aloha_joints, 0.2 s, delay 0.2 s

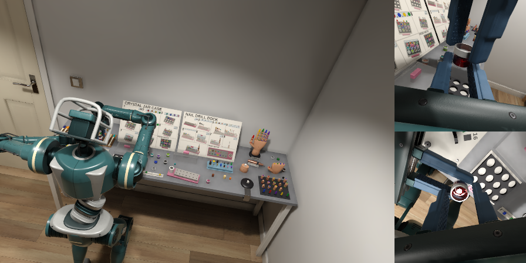R joints 106 4 -89 93 -74 91 -145, 375 66 219, 0 0 -100, 81 -59 0, 33. L joints 51 68 -77 127 6 19 58, 375 66 188, 25 -97 0, -97 -25 1, 23. Torso joints 333. Base. Camera -845 -467 1369, 78 -3 -63, 9 -98 16
[0.886, 1.194, -1.337, 2.213, 0.104, 0.337, 1.014, 0.20, 1.858, 0.076, -1.561, 1.620, -1.286, 1.589, -2.536, 0.30, 0.333, 0.000, 0.000, 0.000]

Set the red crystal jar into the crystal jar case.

[0.885, 1.194, -1.337, 2.213, 0.104, 0.338, 1.013, 0.00, 1.858, 0.076, -1.561, 1.620, -1.286, 1.589, -2.536, 0.02, 0.333, 0.000, 0.000, 0.000]
